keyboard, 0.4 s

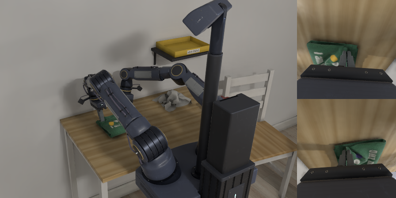R -129 945 1619, -13 96 -24, 56 -13 -82, 3. L -237 946 1551, 19 98 -4, -52 13 84, 3. Base. Camera 985, 1 47 88, 100 -2 0

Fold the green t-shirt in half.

R> d1 f2 i2 j2 z15 L> d1 f1 i2 q1 j1 z15
